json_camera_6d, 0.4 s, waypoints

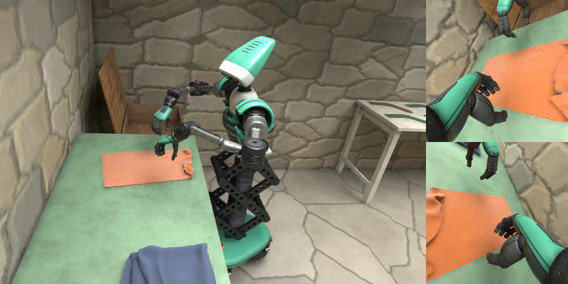R -276 -60 1760, -13 88 46, -47 36 -81, 49, tips 15 15 124, 21 79 125, 4 79 125, -12 80 122, -28 82 109. L -219 64 1538, -15 88 45, 82 37 -44, 49, tips 15 -15 124, 21 -79 125, 4 -79 125, -12 -80 122, -27 -82 109. Base. Camera 1750, 11 -88 -47
{"right": {"position": [-0.276, -0.060, 1.760], "rotation": [0.873, 0.325, -0.364, -0.470, 0.358, -0.807], "gripper": 0.049, "thumb": [0.015, 0.015, 0.124], "index": [0.021, 0.079, 0.125], "middle": [0.004, 0.079, 0.125], "ring": [-0.012, 0.080, 0.122], "little": [-0.028, 0.082, 0.109]}, "left": {"position": [-0.219, 0.064, 1.538], "rotation": [0.557, -0.302, 0.773, 0.817, 0.367, -0.445], "gripper": 0.049, "thumb": [0.015, -0.015, 0.124], "index": [0.021, -0.079, 0.125], "middle": [0.004, -0.079, 0.125], "ring": [-0.012, -0.080, 0.122], "little": [-0.027, -0.082, 0.109]}, "base": [0.000, 0.000, 0.000]}

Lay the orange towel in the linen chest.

{"right": {"position": [-0.356, -0.050, 1.745], "rotation": [0.640, 0.416, -0.646, -0.759, 0.217, -0.613], "gripper": 0.049, "thumb": [0.015, 0.015, 0.124], "index": [0.021, 0.079, 0.125], "middle": [0.004, 0.079, 0.125], "ring": [-0.012, 0.080, 0.122], "little": [-0.028, 0.082, 0.109]}, "left": {"position": [-0.287, 0.073, 1.523], "rotation": [0.133, -0.452, 0.882, 0.982, 0.181, -0.056], "gripper": 0.050, "thumb": [0.015, -0.014, 0.124], "index": [0.021, -0.079, 0.125], "middle": [0.004, -0.080, 0.125], "ring": [-0.012, -0.080, 0.121], "little": [-0.027, -0.082, 0.109]}, "base": [0.000, 0.000, 0.000]}
